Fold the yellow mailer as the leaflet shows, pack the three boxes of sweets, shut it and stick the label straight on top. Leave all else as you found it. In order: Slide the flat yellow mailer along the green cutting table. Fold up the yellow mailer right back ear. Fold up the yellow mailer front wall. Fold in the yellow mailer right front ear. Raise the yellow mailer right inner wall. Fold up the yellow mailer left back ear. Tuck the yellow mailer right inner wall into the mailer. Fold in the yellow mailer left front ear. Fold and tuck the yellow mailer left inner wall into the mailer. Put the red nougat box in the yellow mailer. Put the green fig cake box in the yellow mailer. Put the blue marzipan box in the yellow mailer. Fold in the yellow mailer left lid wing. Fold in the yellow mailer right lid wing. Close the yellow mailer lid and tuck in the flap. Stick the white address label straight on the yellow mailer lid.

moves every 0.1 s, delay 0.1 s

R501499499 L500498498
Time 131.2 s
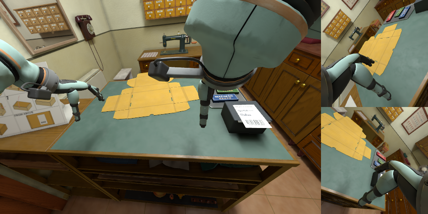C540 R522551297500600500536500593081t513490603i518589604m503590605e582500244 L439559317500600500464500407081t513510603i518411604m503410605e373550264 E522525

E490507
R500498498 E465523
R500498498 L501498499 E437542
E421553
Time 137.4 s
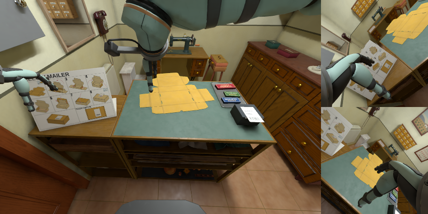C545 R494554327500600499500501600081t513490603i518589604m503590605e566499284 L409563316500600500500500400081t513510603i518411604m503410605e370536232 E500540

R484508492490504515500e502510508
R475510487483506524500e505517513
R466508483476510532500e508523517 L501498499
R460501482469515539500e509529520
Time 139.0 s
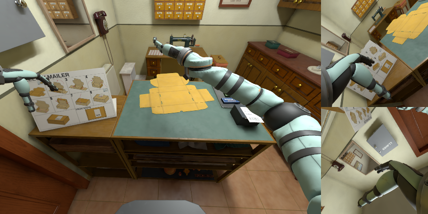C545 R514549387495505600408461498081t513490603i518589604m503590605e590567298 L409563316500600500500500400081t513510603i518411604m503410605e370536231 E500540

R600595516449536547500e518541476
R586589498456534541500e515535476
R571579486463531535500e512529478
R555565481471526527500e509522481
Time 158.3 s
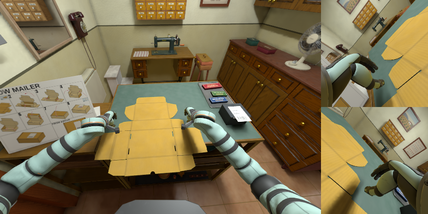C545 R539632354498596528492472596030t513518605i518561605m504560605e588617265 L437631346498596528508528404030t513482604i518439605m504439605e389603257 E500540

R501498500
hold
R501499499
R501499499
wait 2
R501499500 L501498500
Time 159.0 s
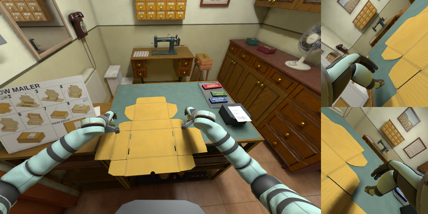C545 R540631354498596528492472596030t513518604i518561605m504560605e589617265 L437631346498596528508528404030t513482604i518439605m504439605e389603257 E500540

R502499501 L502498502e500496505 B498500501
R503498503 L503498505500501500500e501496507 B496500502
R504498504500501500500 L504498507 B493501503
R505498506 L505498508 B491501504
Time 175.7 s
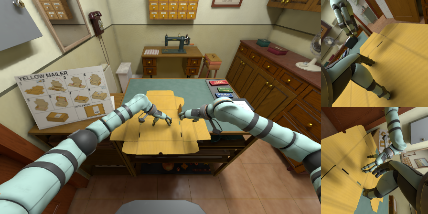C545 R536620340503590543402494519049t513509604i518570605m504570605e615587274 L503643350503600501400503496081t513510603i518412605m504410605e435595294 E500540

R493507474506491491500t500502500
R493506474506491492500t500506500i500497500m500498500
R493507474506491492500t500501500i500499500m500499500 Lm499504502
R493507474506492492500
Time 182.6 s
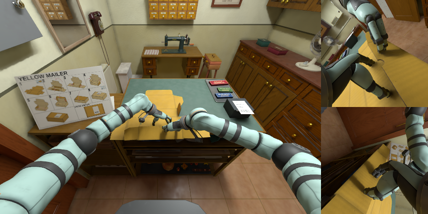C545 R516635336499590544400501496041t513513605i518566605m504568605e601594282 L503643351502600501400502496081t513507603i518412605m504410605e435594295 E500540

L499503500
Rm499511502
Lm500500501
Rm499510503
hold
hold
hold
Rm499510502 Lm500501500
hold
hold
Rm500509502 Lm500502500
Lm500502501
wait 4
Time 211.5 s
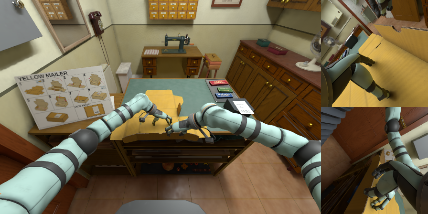C545 R518622321487597520401487499040t513513605i518565605m503565605e610586279 L503643351502600501400502496081t513508602i518412605m503410605e435594295 E500540

R510501496499508502500t500498500i500502500m500502500 L497510498
R516502493499512504500 L498509498
R520503491498515506500i500502500m500502500
R522503490498516506500t500498500i500502500m500502500 Lm500507502
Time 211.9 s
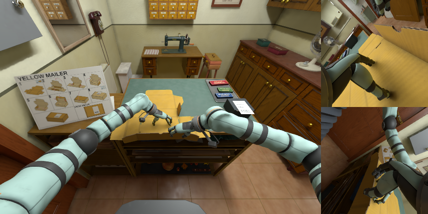C545 R522623319486597521402484510042t512512605i518567605m503567606e614586274 L503643351502600501400502496081t513508602i518412605m504410605e435594294 E500540

R522503490498517506500t500498500i500502500m500502500
R522503491498517506500t500497500i500503500m500503500
R522503491498517505500e514506466 L497509498
R521503490498517505500t500497500i500503500m500503500
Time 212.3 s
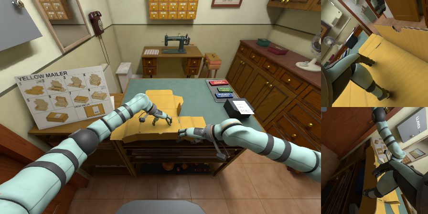C545 R532625315482596522410475535047t512510605i518569605m503569605e623587260 L503643351503600501400503496081t513508602i518412605m503411605e435594294 E500540

R520504491498516506500
R516506493499516507500t500497500i500503500m500503500
R512509495500516507500
R509511496501516508500t500497500i500503500m500503500 Lm501506502
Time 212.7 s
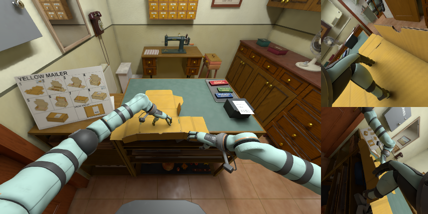C545 R541627311479595524425468557052t512507605i518572605m503572605e627591245 L503643351503600501400503496081t513508602i518412605m503410605e435594295 E500540

R507512497502516508500t500497500
R506513497502516508500t501497500i500503500m500503500
R506513498502516507500t501497500m500503500
R506516499502516506500i500502500
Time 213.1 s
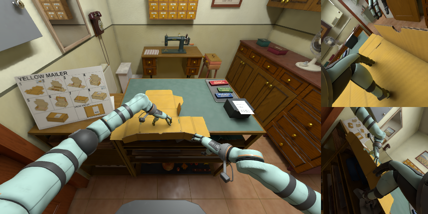C545 R545632310473591532445459573058t512504605i518575605m503575605e622603228 L503643351503600501400503496081t513508602i518412605m503410606e435594295 E500540

R505519501501514506500t500498500
R503519502500510504500i500501500
R502516503500507502500 L498509498
R501508508499504501500
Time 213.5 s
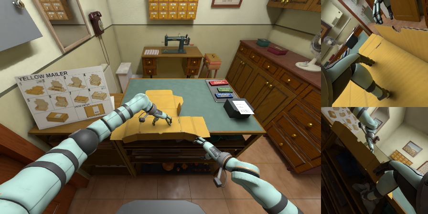C545 R548640310473588538465454581063t513502605i518577605m503577605e611614216 L503643351503600501400503496081t513507602i518412605m503410606e435594295 E500540

R501501514497501500500
R501497523495499500500 Lm501507501
R501496530493499501500
R496495532490499501500
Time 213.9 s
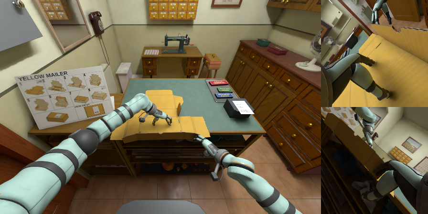C545 R548642317473589536468457584063t513501605i518577605m503577605e610616222 L503643351503600501400503496081t512507602i518412605m503410606e435594295 E500540

R489493530487500500500
R482492524485503499500
R477491518485506498500i500501500m500502500
R475491512486509496500
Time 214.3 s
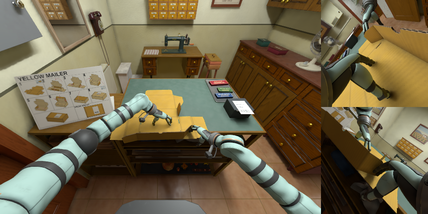C545 R544641329472594518469473591063t513501605i518576605m503577605e609614242 L503643351502600501400502496081t513508602i518412605m504411605e435594295 E500540

R476492507488511494500t500499500i500503500
R479493503489512494500i500503500
R481493500490512494500t500501500i500501500m500498500
R484495500493509496500t500505500i500497500m500499500
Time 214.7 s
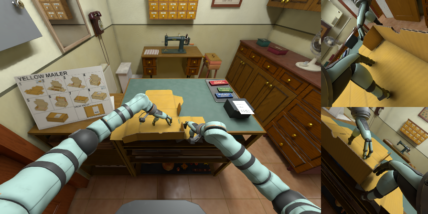C545 R535638332481598503483493598065t513501605i517578606m503578606e597617257 L503643351502600501400502496081t513508602i518412605m504411605e435594294 E500540

R487496500496505497500t500512500i500492500m500496499 Lm500506501
R489498499t501523498i500485499m500492499
R491499499499501500500t501526497i500482499m500490499
R492499500t502524495i500482498m500487499 Lm500506502
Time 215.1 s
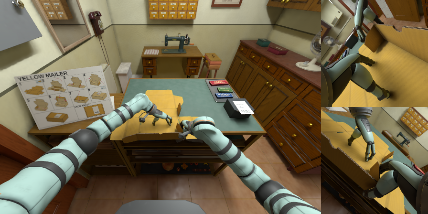C545 R529636331485599498492501600048t513511605i517571605m503574605e589619262 L503643351502600501400502496081t513508602i518412605m504410605e435594294 E500540

R492499500t500491500i501504500m500498500
R493499500499500500500t501485501i501509500m500501501
R493499501t502486501i501508500m500501501
R494500500t501496500i501504500
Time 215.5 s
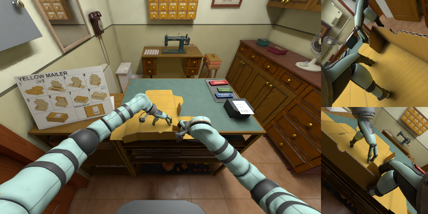C545 R526636331485599497493502600038t512515604i517565605m503567605e587619264 L503643351502600501400502496081t512508602i518412605m503410605e435594295 E500540

R495500499499499499500t500504500m500498500
R495499499i500498500
R495499499499499500500t500514498i500491499m500497499
R495499498498499500500t501523495i499484498m500493498
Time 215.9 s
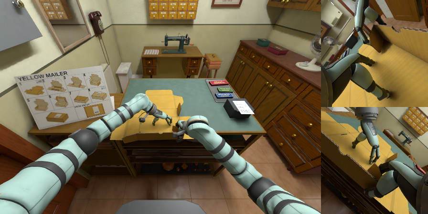C545 R524636331486599495492504600042t513513604i518569605m503566605e585619265 L503643351502600501400502496081t513508602i518412605m503410605e435594294 E500540

R495499498t502524493i499483497m500492498 Lm501506502
R496499499499500500500t503522493i500485497m500493499
R497499500i500490497m500496499
Rt504517494i500489497m500492499
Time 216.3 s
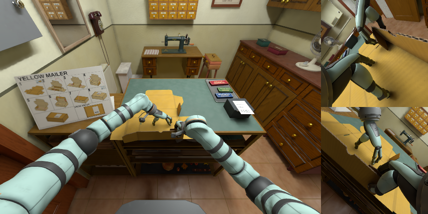C545 R523637330486599493492506599015t512528602i517554603m503558603e584620265 L503643351503600501400503496081t513508602i518412605m503410605e435594294 E500540

R498498501t504512497i500493499m500495500
Rt503506499i500497500m500498501
Rt503502500i500500501m500502501
Rt503500500i500501500m500503501 Lm501506501
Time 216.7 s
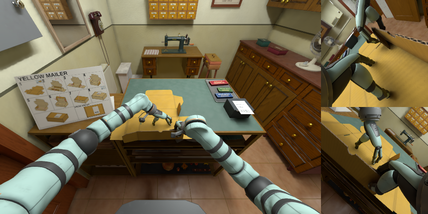C545 R522637330486599493492506599010t511529602i518552604m503552603e583620265 L503643351503600501400503496081t513508602i518412605m503410605e435594295 E500540

Rt503498501i500503500m500503501
Rt502500501i500501500m500500501
Rt500500501
Rt500499501i500500501m500499501
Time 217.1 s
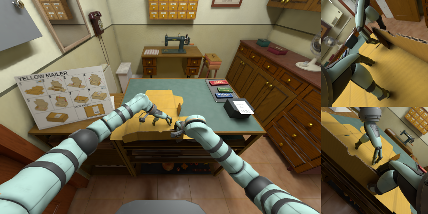C545 R522636330486599493492506599016t513526603i517555604m503555604e583620265 L503643351502600501400502496081t513508602i518412605m504410605e435594294 E500540

hold
hold
Rt500501500
R501499500i500499499m500499499
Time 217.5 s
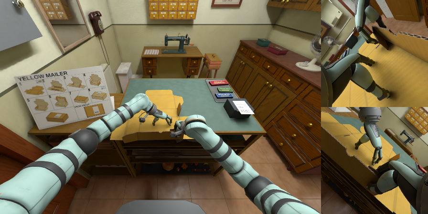C545 R522636330486599493492506599018t513525605i517555605m503554605e583620265 L503643351502600501400502496081t513508602i518412605m504410605e435594294 E500540

R503499501501500500500t500501499i500500499m500501499
R504499502t500502500i500499500m500499500
R505499502501501500500t500501499i500500499m500501500
R505499502502501500500t499500500i500501500m500502500
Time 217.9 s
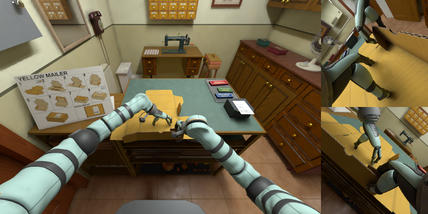C545 R523636330485599494492505600019t514524605i518556605m503554605e584619265 L503643351502600501400502496081t513508602i518412605m504410605e436594294 E500540

R506499502t499493499i500508500m500508500
R507499502501500500500t498494500i500508501m500507501
R509499502t498493499i500509500m500506500
R511499502501499500500t499498500i500506500m500502500
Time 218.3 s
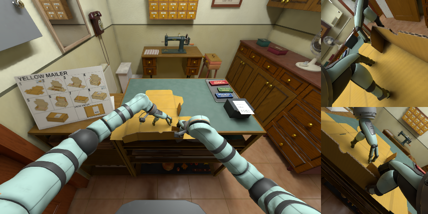C545 R526636331485599496493503600030t513518604i517562605m503560605e586619264 L503643351502600501400502496081t513508602i518412605m504410605e436594294 E500540

R513499501501498500500t500495500i500507500m500506500
R514499500502498500500t500499500i500501500m500504500
R516499500504496500500t500494500i500504500m500507500
R519498498507492500500t500498500i500499500m500503500
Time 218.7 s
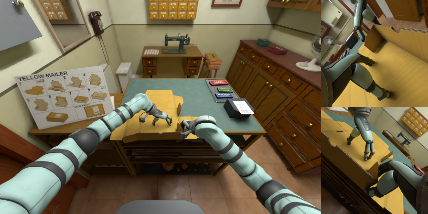C545 R532636332485599498490501600041t512514604i518569605m503565605e591618262 L503643351502600501400502496081t513508602i518412605m504410605e435594294 E500540

R522497497510489500500t500493500i500506500m500506500
R523496496512488500500t500497500i500501500m500502500
R520497496510490500500t500493500i500506500m500505500
R514498497507492500500t500492500i500507500m500507500
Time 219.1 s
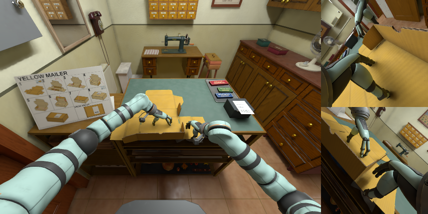C545 R541635331485598510476487596050t512509604i518572605m503570605e603615253 L503643351502600501400502496081t513508602i518412605m504410605e435594294 E500540

R507499499504495501500i500505500 Lm500506502
hold
hold
R499499500
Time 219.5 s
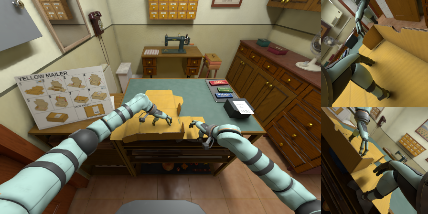C545 R545635331483597515468480593063t512502604i518578605m503577605e608613249 L503643351502600501400502496081t513508602i518412605m503410605e435594294 E500540

hold
hold
R499499499
R498498498
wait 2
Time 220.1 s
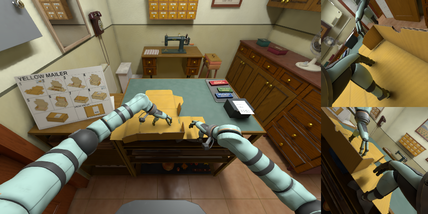C545 R545635330483597515469480593064t512501604i518578605m503577605e608613249 L503643351503600501400503496081t513508602i518412605m503410605e435594294 E500540

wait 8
Lm501506501
hold
hold
hold
hold
hold
hold
Lm501506502
hold
hold
hold
hold
hold
hold
hold
Lm500506502
hold
hold
hold
hold
hold
hold
hold
Lm501506501
hold
hold
hold
hold
hold
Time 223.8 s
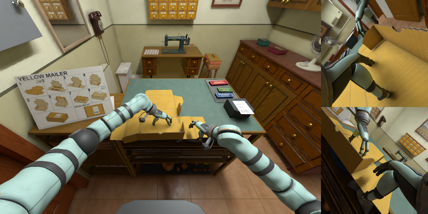C545 R545635330483597515469480593064t512501604i518578605m503577605e608613249 L503643351502600501400502496081t513508602i518412605m503410605e435594294 E500540

hold
hold
hold
hold
hold
hold
hold
hold
hold
hold
hold
hold
hold
Lm500506501
hold
Lm500506502
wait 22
Lm501506501
hold
hold
hold
L497508498
L497507498
hold
L498506498
R498499497501502499500 L498506497500501500500
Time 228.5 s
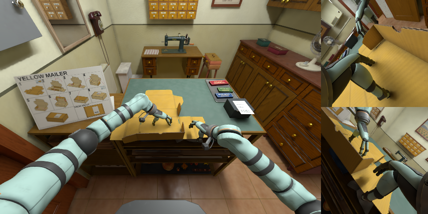C545 R545635330483597515469480593064t512501604i518578605m503577605e608613248 L503643351502600501400502496081t513508602i518412605m504410605e435594294 E500540

R498498494501503499500 L498506496500502500500m500506502
R497498492500503500500 L498506495499503500500
R497499492500503500500 L498506494499503500500
L499507495m502505501
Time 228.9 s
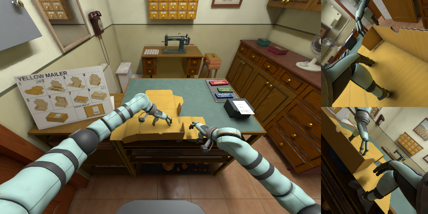C545 R545635328484597516472480594064t512501604i518578605m503577605e608614246 L503643350503600501400503500081t513507602i518412605m502411605e435594294 E500540

L499509497m503504501
hold
L498510497m503503501
Lm503502501
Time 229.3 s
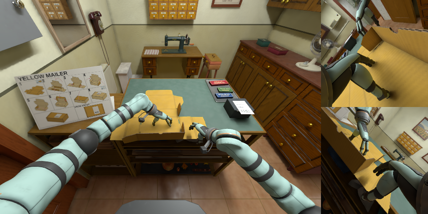C545 R545635327484597517473479594064t512501604i518578605m503577605e607615246 L503643350503600501400503500081t512508602i518412605m502412605e436594294 E500540

hold
hold
hold
Lm504501501
hold
hold
Lm503500501
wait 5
Lm501500501
hold
hold
Lm501499501
hold
hold
hold
hold
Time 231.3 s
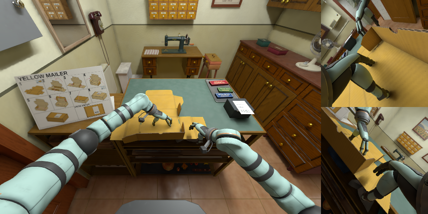C545 R545635327484597517473479594064t512501604i518578605m503577605e607615246 L503643350503600501400503500081t512507602i518412605m504411605e436594294 E500540

Lm501499501
hold
Lm501498501
hold
Lm500498501
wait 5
Lm500498500
hold
Lm500497500
hold
L499508498
hold
R500499499 L499507498
R499499496500501500500 L500507497499501501500m500497500
